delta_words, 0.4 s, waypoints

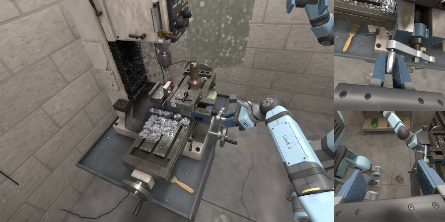R 487 248 730, -30 39 -87, -95 -10 28, 94. L 168 542 467, -69 65 32, 43 1 90, 17. Camera 1540, -9 70 71, 99 13 0

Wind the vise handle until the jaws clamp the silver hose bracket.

R right 1 L right 28 up 34 away 59 tipaway 1 tipleft 1 close 2
